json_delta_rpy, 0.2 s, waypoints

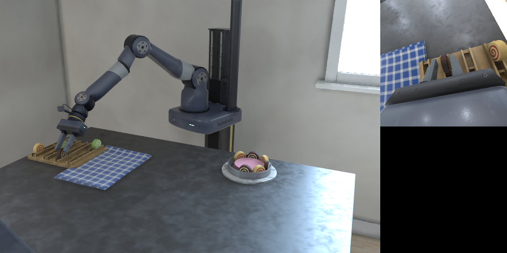R 784 -69 805, 69 23 -69, 31 -95 0, 32. Base. Camera 1459 1218 1376, -71 -63 -33, -67 74 1

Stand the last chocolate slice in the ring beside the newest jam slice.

{"arm": {"grip": 0.16}, "base": {"forward": 0.2, "left": -0.3, "turn_left": 0.0}}
